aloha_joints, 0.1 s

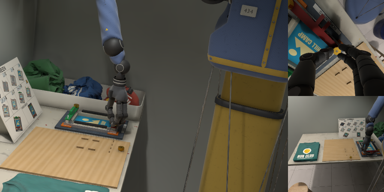R joints 41 97 -109 129 -27 -31 42, 186 -559 72, 0 0 -100, 50 87 0, 12, tips 0 -18 176, 15 16 178, -15 16 178. Torso joints 946. Camera 2032 233 803, -90 -33 -28, -38 91 15
[0.723, 1.688, -1.897, 2.249, -0.467, -0.535, 0.731, 0.08, 0.000, -0.018, 0.176, 0.015, 0.016, 0.178, -0.015, 0.016, 0.178, 0.946]

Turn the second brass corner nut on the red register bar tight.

[0.713, 1.689, -1.890, 2.251, -0.462, -0.536, 1.174, 0.00, 0.000, 0.006, 0.165, 0.015, -0.003, 0.170, -0.015, -0.002, 0.170, 0.946]
